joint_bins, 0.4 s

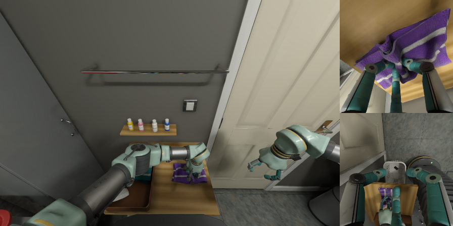R joints 78 79 -89 117 -128 93 42, 397 -424 183, 9 0 -100, -86 51 -8, 51, tips 0 -34 147, 29 17 146, -29 17 147. L joints 65 -10 -97 64 -146 91 142, 471 -138 20, 12 0 -99, 1 100 1, 14, tips 0 21 148, 10 -7 146, -10 -7 146. Torso joints 507. Base. Head 0 35. Camera 113 -4 709, 82 0 -58, 0 -100 0

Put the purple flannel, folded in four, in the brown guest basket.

128 128 128 128 128 128 128 93 128 128 128 128 128 128 128 128 128 128 128 128 128 128 128 128 0 128 119 124 128 128 128 128 128 128 128 128 128 128 128 128
